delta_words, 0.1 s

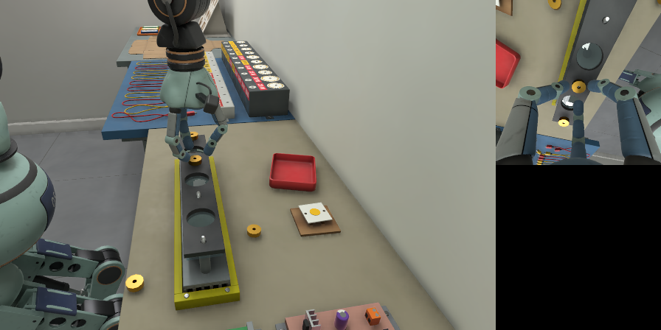R -95 295 537, 1 100 0, -100 1 -1, 33, tips 0 -24 147, 22 13 146, -21 12 147. Base. Camera 414, 1 52 85, 100 -1 0

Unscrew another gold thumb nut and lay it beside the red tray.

R down 2 tipaway 0 open 1i500500500m500500500 B500500500
